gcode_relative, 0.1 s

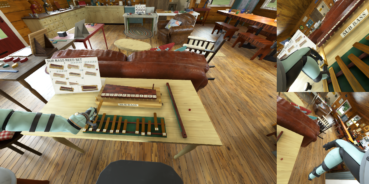R 451 -453 1309, 0 0 -100, 88 -48 0, 81, tips 13 -10 103, 18 89 104, 3 90 105. L 418 313 871, 22 2 -98, -97 -8 -22, 6, tips 15 -25 90, 15 -51 91, 5 -37 53. Base. Camera 102 5 1450, 69 4 -72, 6 -100 0

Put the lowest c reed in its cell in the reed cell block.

T2 G91 G1 X4.6 Y1.6 Z-3.2 A0.0 B0.0 C0.0 S0.0
